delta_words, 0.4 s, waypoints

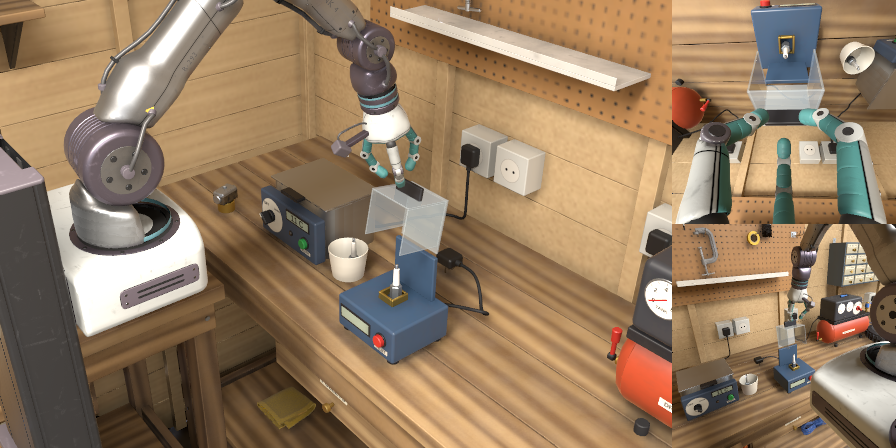R 93 573 1138, 24 96 14, -11 -12 99, 34, tips 0 -24 123, 21 12 123, -21 12 123. Camera 899, 0 51 86, 100 1 0

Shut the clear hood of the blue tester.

R right 23 down 16 away 18 tipnear 6 ccw 2 tipleft 10 close 1t500500500i500500500m500500500
